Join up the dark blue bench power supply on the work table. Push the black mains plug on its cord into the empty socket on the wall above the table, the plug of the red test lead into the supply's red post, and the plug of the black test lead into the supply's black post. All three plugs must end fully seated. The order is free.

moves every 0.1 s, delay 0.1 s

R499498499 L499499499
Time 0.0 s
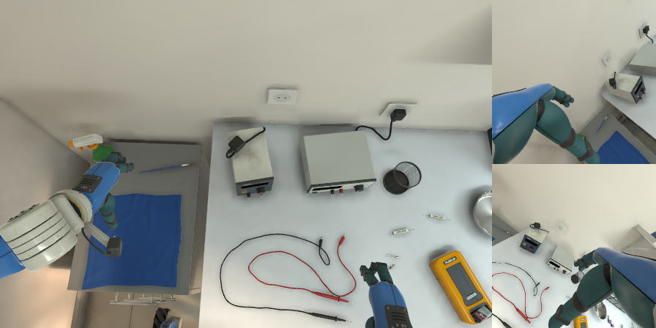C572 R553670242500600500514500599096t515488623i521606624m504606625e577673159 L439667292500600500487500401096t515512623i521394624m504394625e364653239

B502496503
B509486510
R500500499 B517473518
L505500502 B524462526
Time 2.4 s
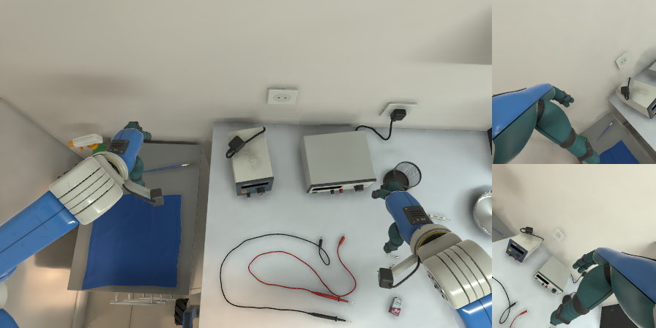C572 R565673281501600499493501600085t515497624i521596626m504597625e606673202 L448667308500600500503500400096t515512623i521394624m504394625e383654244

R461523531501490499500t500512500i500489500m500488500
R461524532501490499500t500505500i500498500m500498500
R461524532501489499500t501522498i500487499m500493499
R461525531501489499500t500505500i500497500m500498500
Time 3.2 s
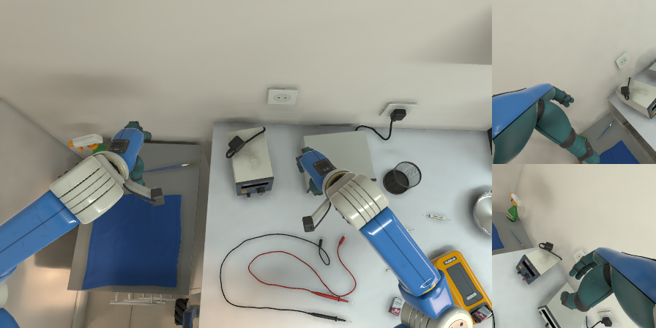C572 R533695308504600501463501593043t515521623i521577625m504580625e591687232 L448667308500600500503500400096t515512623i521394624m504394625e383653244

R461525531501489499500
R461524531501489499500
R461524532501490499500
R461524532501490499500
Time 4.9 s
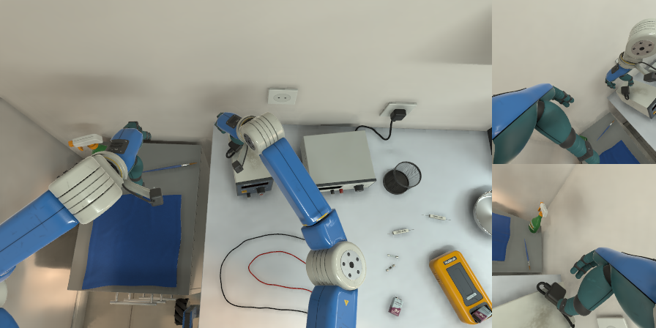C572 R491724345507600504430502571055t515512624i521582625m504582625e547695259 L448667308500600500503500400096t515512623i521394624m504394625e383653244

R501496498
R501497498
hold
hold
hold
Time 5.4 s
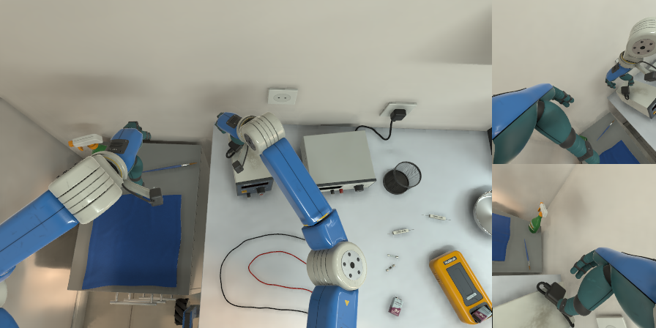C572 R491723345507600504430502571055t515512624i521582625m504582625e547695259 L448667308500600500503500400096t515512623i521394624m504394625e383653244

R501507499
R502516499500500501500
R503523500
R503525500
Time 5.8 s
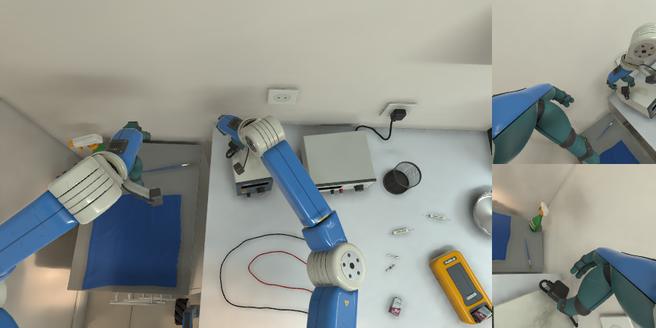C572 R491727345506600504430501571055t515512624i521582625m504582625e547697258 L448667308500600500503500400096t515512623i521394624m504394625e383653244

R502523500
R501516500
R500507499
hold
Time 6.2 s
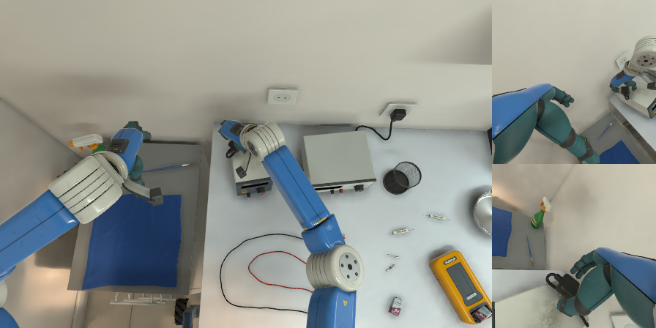C572 R492737345506600504430501571055t515512624i521582625m504582625e548702257 L448667308500600500503500400096t515512623i521394624m504394625e383653244

R500499499
hold
Rt501506500i500495500m500496500
hold
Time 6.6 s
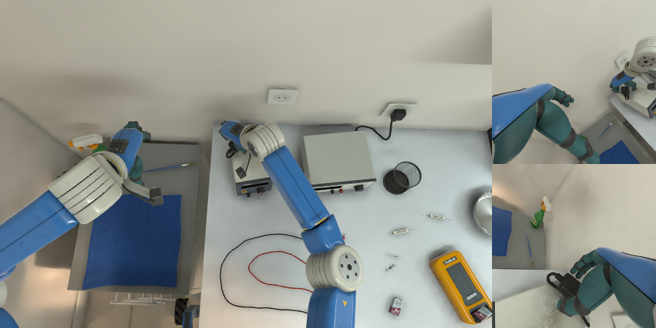C572 R492737345506600504430501571055t515512624i521582625m504582625e548703257 L448667308500600500503500400096t515512623i521394624m504394625e383653244

R500498498i500495500m500496500
Rt500504500i500495500m500496500
Ri500495500m500496500
Rt500503500i500495500m500496500
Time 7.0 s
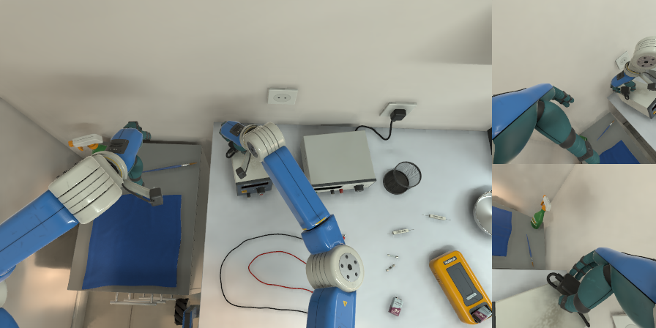C572 R492737345506600504430501571042t515519624i521575625m504576625e548703257 L448667308500600500503500400096t515512623i521394624m504394625e383653244

Rt500503500i500495500m500496500
Rt500503500i500495500m500496500
Rt500503500i500495500m500496500
Rt500499500i500501500m500496500
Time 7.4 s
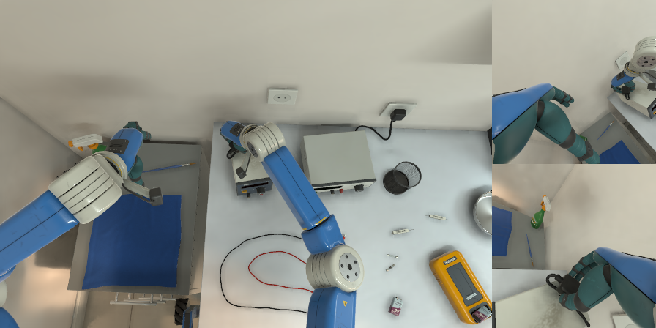C572 R492737345506600504430501571034t515521624i521570626m504571625e548703257 L448667308500600500503500400096t515512623i521394624m504394625e383653244

Rm500499500
Rt501519496i500487497m500496499
Rt503538487i499474491m500490496
Rt506549476i499467485m500484493
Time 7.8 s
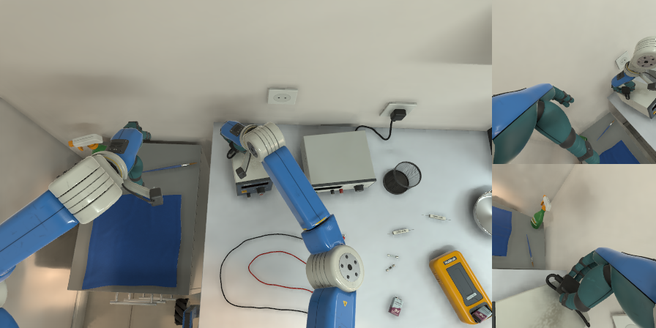C572 R492737345506600504430501571031t515523624i521568625m504570625e548703257 L448667308500600500503500400096t515512623i521394624m504394625e383653244

Rt506547477m501483493
Rt507547476i499466484m501482493
hold
Rt506547476
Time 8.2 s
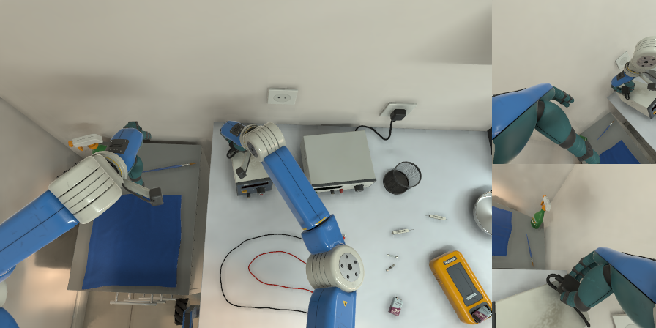C572 R492737345506600504430501571029t515524624i521568625m504569625e548703257 L448667308500600500503500400096t515512623i521394624m504394625e383653244

hold
R500496499501500500500
R499486498504498498500
R499475498509496496500
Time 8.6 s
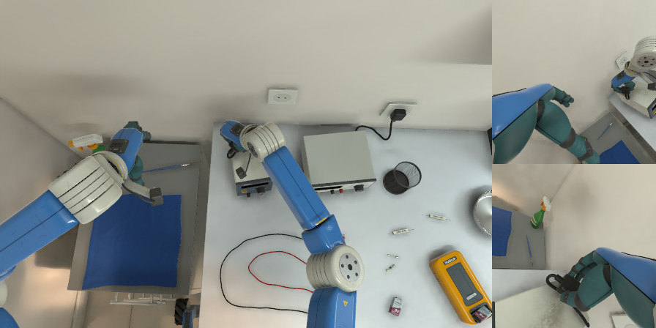C572 R492736345506600505430501571029t515524624i522568625m504569625e548703257 L448667308500600500503500400096t515512623i521394624m504394625e383653244

R500468499516493494500
R501469500520490491500e517493496
R503478503523489490500e517498495
R504487506524489489500e516502494
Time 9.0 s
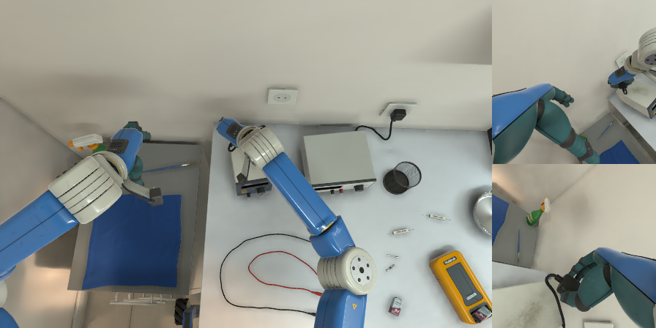C572 R492726346513596526423493563029t515524624i522568625m505569625e553700256 L448667308500600500503500400096t515512623i521394624m504394625e383653244

R504492507524489489500
R504492507525488489500
R505492508525488489500
R505493508525488489500
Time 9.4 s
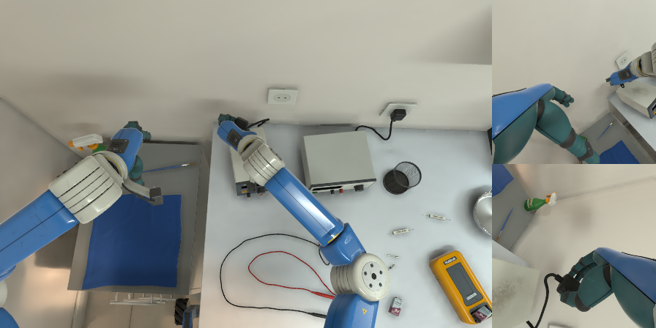C572 R494721352520574564411487543029t515524624i522568625m505569625e561702253 L448667308500600500503500400096t515512623i521394624m504394625e383653244

R506494508525489489500
R509496507524489489500
R516500506522490491500
R523506505520490491500
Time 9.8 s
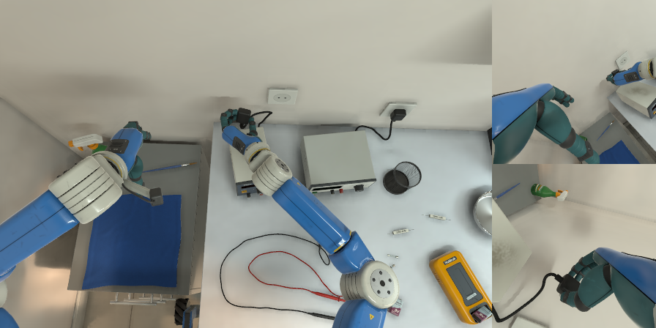C572 R497718356518548586404489526029t515524624i522568625m505569625e567706249 L448667308500600500503500400096t515512623i521394624m504394625e383653244

R529511503517492493500
R533514501515494494500t507547476i498466485
R534517500512494495500
R532516500511495495500
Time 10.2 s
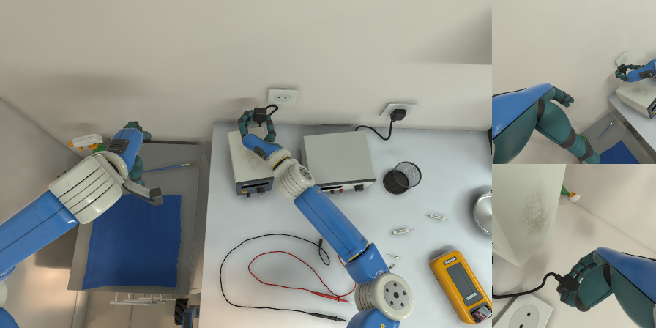C572 R510723358510520597401495511029t516524624i521568625m504569625e575710242 L448667308500600500503500400096t515512623i521394624m504394625e383653244

R530515501509496496500
R526515502507497497500
R521511505505498498500
R513510506
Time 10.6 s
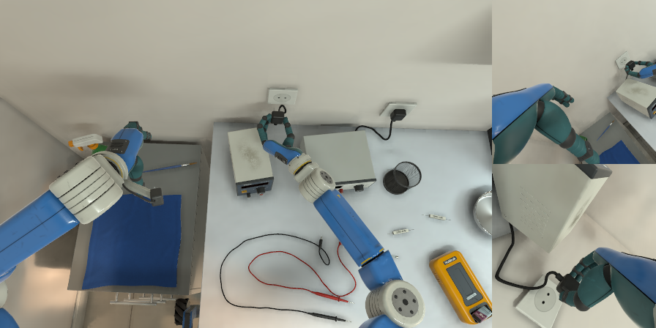C572 R522729359505508600400499505029t517524624i520568625m504568625e580709238 L448667308500600500503500400096t515512623i521394624m504394625e383653244

R506504504
R501500501
hold
hold
hold
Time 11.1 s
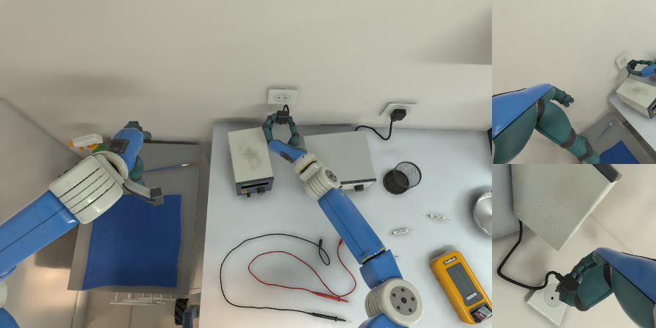C572 R525732361504507600400500504029t518524624i520568625m504568625e580709239 L448667308500600500503500400096t515512623i521394624m504394625e383653244

Rt503547476
hold
R498498499
hold
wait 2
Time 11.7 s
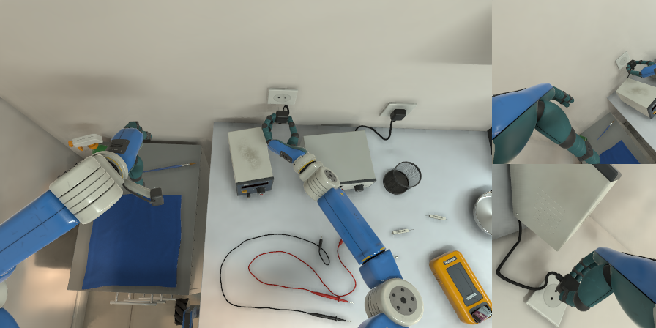C572 R524731361504507600400500504029t517524624i520568625m504568625e579709239 L448667308500600500503500400096t515512623i521394624m504394625e383653244

R499505500495500498500
R499512500491501496500
R501513502490501496500t502547476
R501513504491500497500
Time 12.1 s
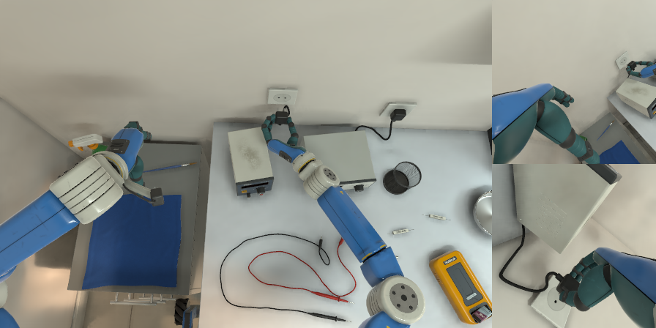C572 R524734362505513599400503505029t517524624i520568625m504568625e579705240 L448667308500600500503500400096t515512623i521394624m504394625e383653244

R501507508495500498500
R500503510
R500498511502501499500
R499494509505500499500
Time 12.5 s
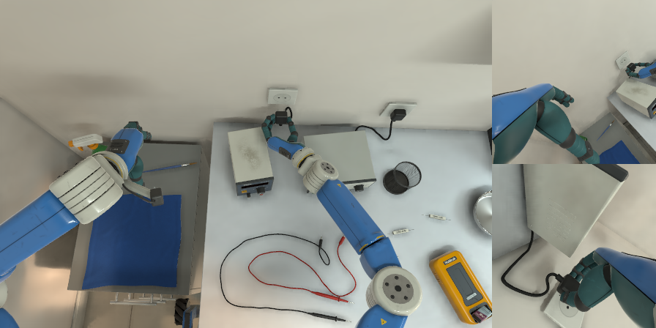C572 R525739365506521598400506505029t515524624i520568625m504568625e576699245 L448667308500600500503500400096t515512623i521394624m504394625e383653244

R500491505507500500500
R500487502509500500500
R501487501509500499500
R501488500509500499500
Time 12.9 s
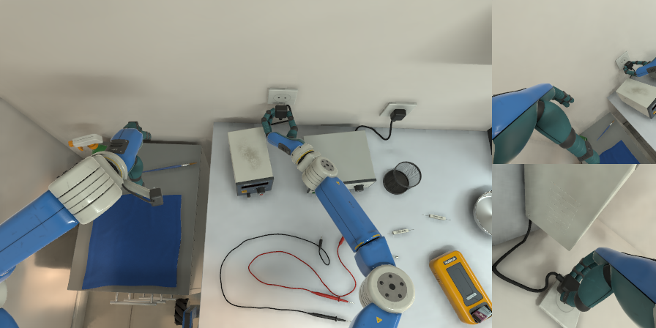C572 R524736368506513599400506505029t515524624i520568625m504568625e574703245 L448667308500600500503500400096t515512623i521394624m504394625e383653244

R500491500
hold
hold
R500498499501500500500
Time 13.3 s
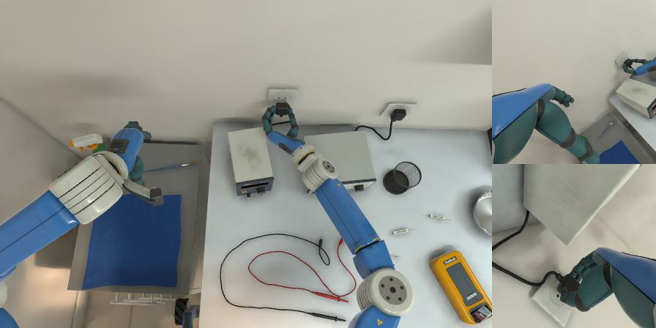C572 R525732368506505600400506506029t515524624i520568625m504569625e574706244 L448667308500600500503500400096t515512623i521394624m504394625e383653244

hold
hold
R500500501505500502500
R500501502508499504500
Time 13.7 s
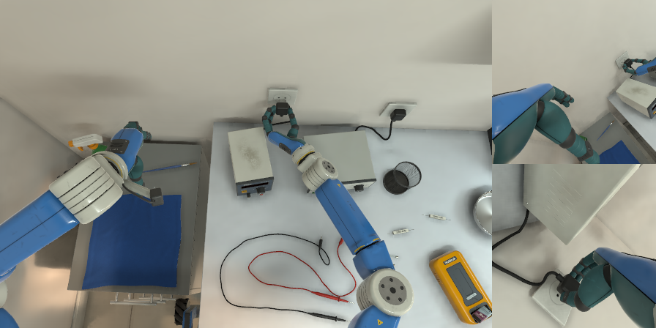C572 R525732368506505600400506506029t515524624i520568625m504569625e574707244 L448667308500600500503500400096t515512623i521394624m504394625e383653244

R501501503506499503500
R501498504
R500498505
R500498505
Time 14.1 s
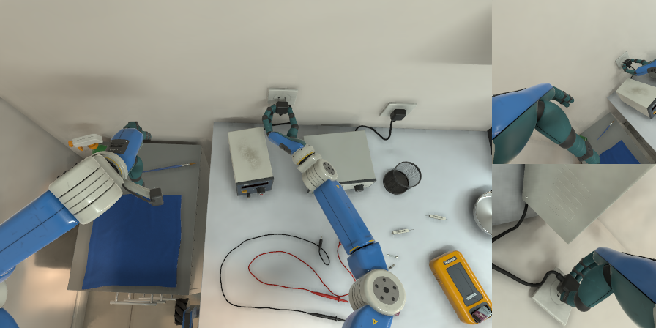C572 R525733369505498600400501505029t515524624i520568625m504569625e572711244 L448667308500600500503500400096t515512623i521394624m504394625e383653244

hold
hold
hold
hold
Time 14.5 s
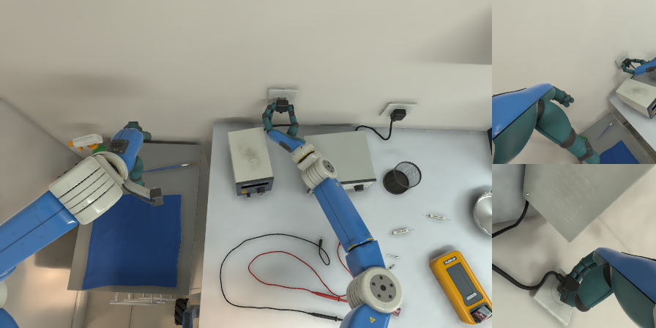C572 R525733370505498600400501505029t515524624i520568625m504569625e570711245 L448667308500600500503500400096t515512623i521394624m504394625e383653244

R500498505
R501498509
R501498512t502547476i500466485
R501498514
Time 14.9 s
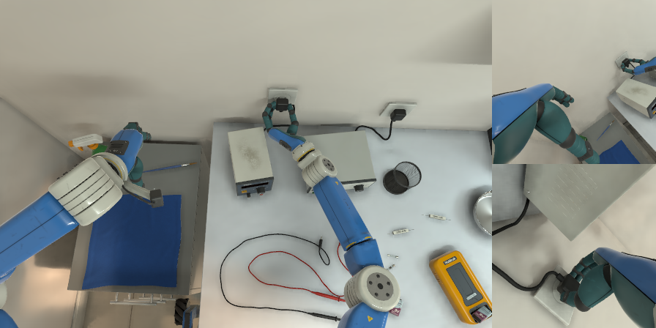C572 R525733372505498600400501505029t515524624i520568625m504569625e569711246 L448666307500600500503500400096t515512623i521394624m504394625e383653244

R501498513
R501498515t506547476
R501498515
hold
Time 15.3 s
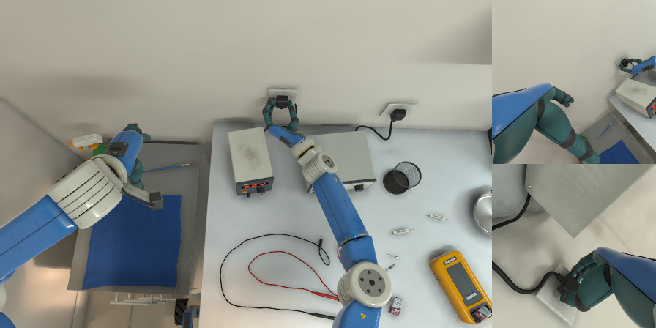C572 R525733374505498600400501505029t516524624i521568625m504569625e564710249 L448666306500600500503500400096t515512623i521394624m504394625e383653244

hold
R501499506t503538485i499474490m500488495
R501499502t501514497i500491498m500496499
R500499501t500499500i500501500m500501500
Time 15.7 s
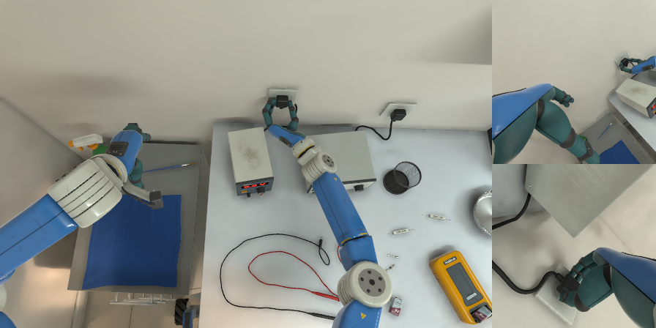C572 R525732374505498600400501505029t517524624i522568625m504568625e564709249 L448666307500600500503500400096t515512623i521394624m504394625e383653244

Rt500497500i499503500m500503500
Rt500496500i500505500m500505500
Rt499484499i500517500m500517500
Rt499486500i500517500m500515500
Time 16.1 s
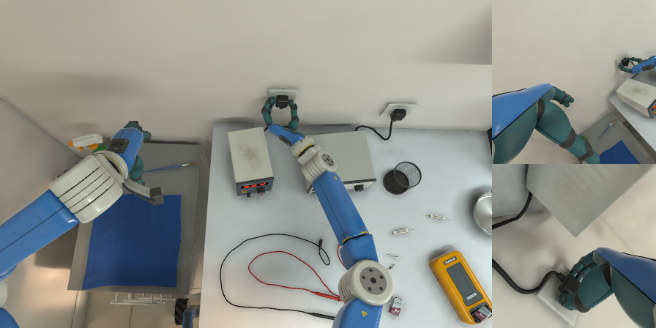C572 R525733375505498600400501505039t516519624i521573625m504573625e565709248 L448667308500600500503500400096t515512623i521394624m504394625e383653244

R500497496t499491500i500509500m500508500
R500497486t499499500
R499494474499500500500
R499485464495500500500
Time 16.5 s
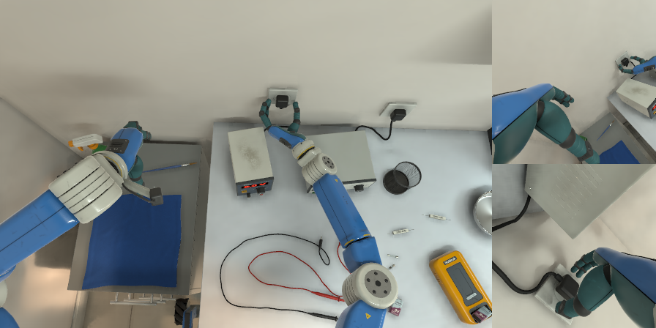C572 R525733372505498600400501505062t515508624i522585625m504585625e568710247 L448667308500600500503500400096t515512623i521394624m504394625e383653244

R498474460490500501500
R496464461483499501500
R495461466480499501500
R498466475482500501500
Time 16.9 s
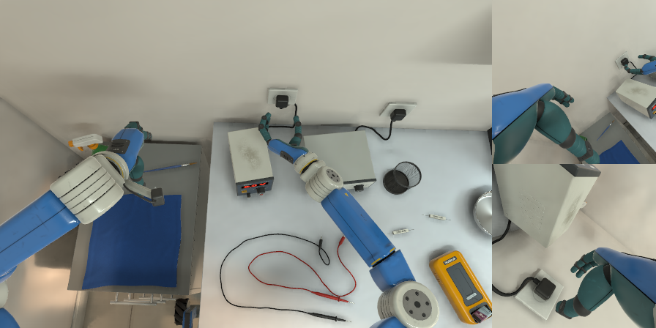C572 R524722356504515599400502504062t515508624i522585625m504584625e584702238 L448666308500600500503500400096t515512623i521394624m504394625e383653244

R500478482486500500500
R502487490492501500500
hold
hold
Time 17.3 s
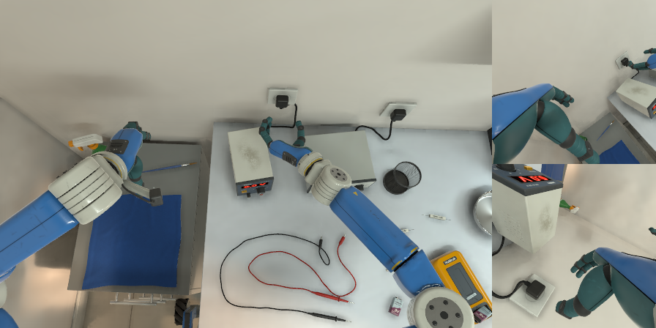C572 R524715350505531595400502505062t515508624i522585625m504584625e587677236 L448667308500600500503500400096t515512623i521394624m504394625e383653244

hold
hold
Rt500498501i499503501m500495499
Rt500492501i497509501m500479490
Rt500485500i495516499m501466472
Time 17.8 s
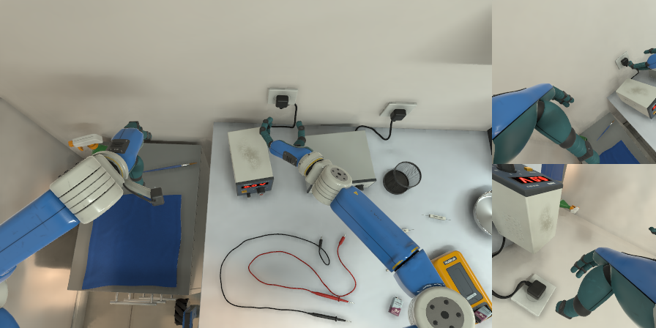C572 R524715350505531595400502505062t515508624i521586626m504583625e587676236 L448667308500600500503500400096t515512623i521394624m504394625e383653244

Rt501483498i495516497m502468457
Rt501488498m502482466
hold
Rm500498493
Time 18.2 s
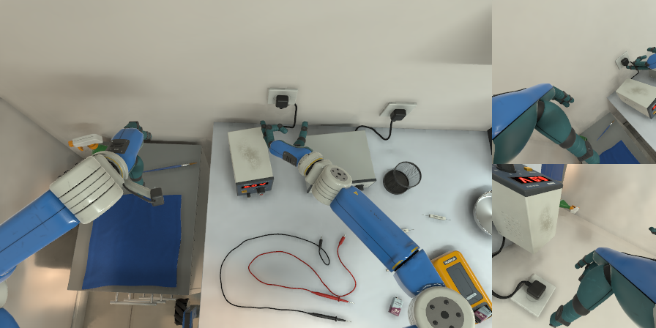C572 R524715350505531595400502505068t515492624i516603624m506546588e587676236 L448667308500600500503500400096t515512623i521394624m504394625e383653244

Rt500499500m500499494
Rm500500496
R499498499500499500500t500504501i500496501
R500499494500495499500t500516501i500482498
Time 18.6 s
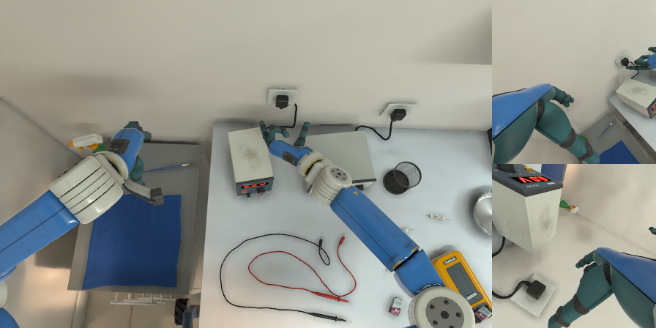C572 R524715350505531595400502505072t515488623i515605624m506543575e587676236 L448667308500600500503500400096t515512623i521394624m504394625e383653244

R502500488502490496500t500516500i500482497e497475498
R505502480504483494500t500513495i500485489
R508503473505476492500t500510490i501488485
R510505469505472490500t500511484i501489488
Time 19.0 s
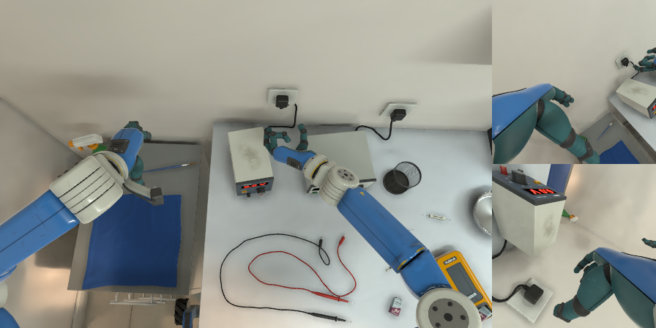C572 R525716346493529596401506491045t516505623i516585620m506544575e587667234 L448667308500600500503500400096t515512623i521394624m504394625e383653244

R510506468505470489500t500510487i501490494
R509507469504469488500t501512492i501491499
R510507469503469486500t501510497i501495500
R509507471501471485500t501509499i500495500
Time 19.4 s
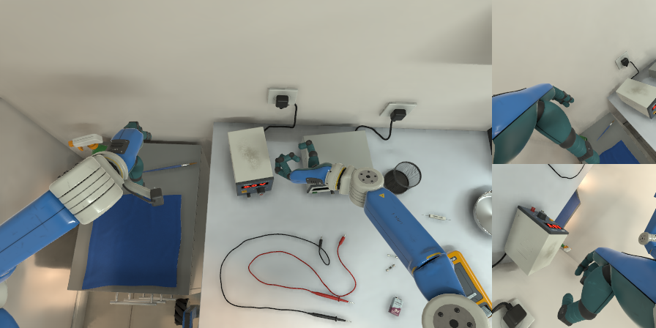C572 R527718334462525589412520457026t516517608i517573608m506544575e587661232 L448667308500600500503500400096t515512623i521394624m504394625e383653244

R509507471499471484500t500502499i501496498m500500499
R508507473498471483500t499495500i500499500m500500499
R508508474498472481500t500501500i500499500m501500500
R508509475498473480500m500500501e487498512
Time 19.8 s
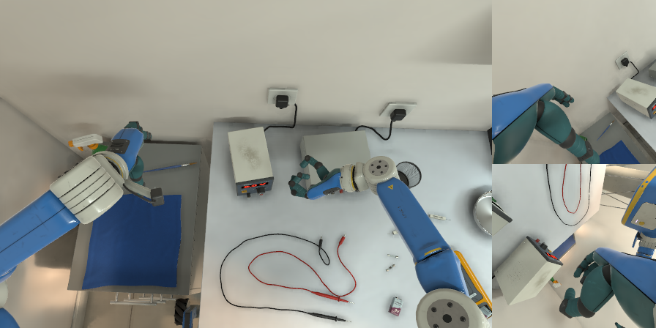C572 R531722320432537564449538423016t517524606i518566607m506544574e583658235 L448667308500600500503500400096t515512623i521394624m504394625e383653244

R508509475498473479500e488499511
R508510476498475478500t501504498i501495498m500500499e488496509
R506511476500476477500t501513495i502487494m500500497e489494507
R506512475501477476500t500500501i500501501m500500501
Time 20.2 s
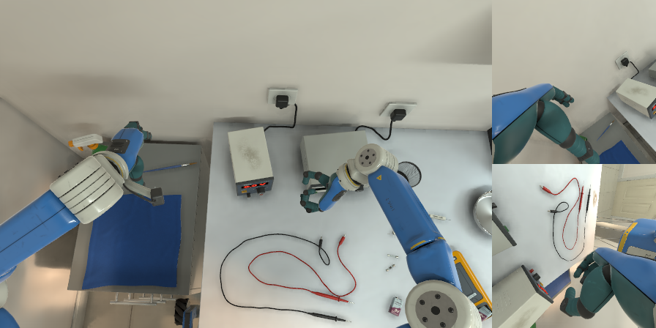C572 R535727308428560535494545411012t517527606i518565607m506543574e579656238 L448667308500600500503500400096t515512623i521394624m504394625e383653244

R506512475502478475500t500497502m500500501e492490502
R506513476503479474500e493490501
R507514476504481474500e493489500
R507516475506482473500e495490499
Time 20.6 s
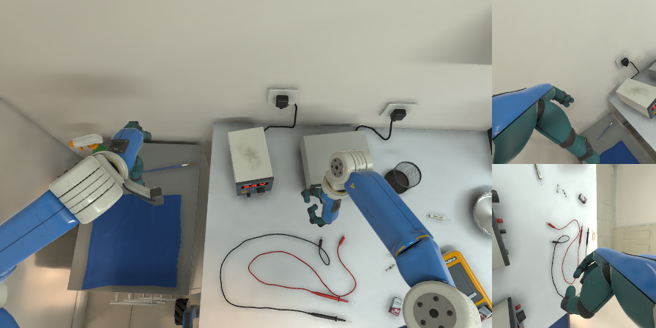C572 R539734297445582516538541417011t517529606i518565608m506543574e576651238 L448667308500600500503500400096t515512623i521394624m504394625e383653244

R507517474508482473500e497492498
R508519474510483474500e499496498
R509520473513484475500e502502499
R510523473516484476500e504507501
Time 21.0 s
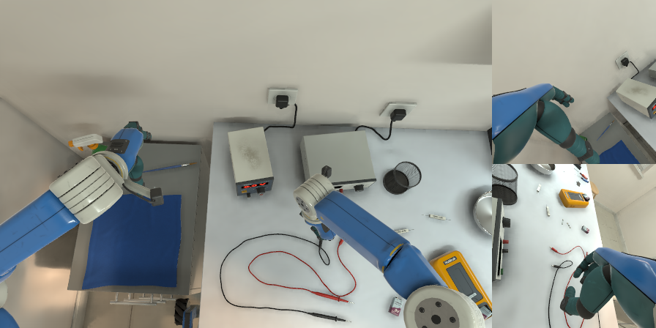C572 R544743287476596515571528435012t518528606i518566608m506543574e575648237 L448667308500600500503500400096t515512623i521394624m504394625e383654244

R511524473518485477500e503513505
R512525473519486477500e502522510
R511525474519486478500e499531516
R509530478517488482500e496540520
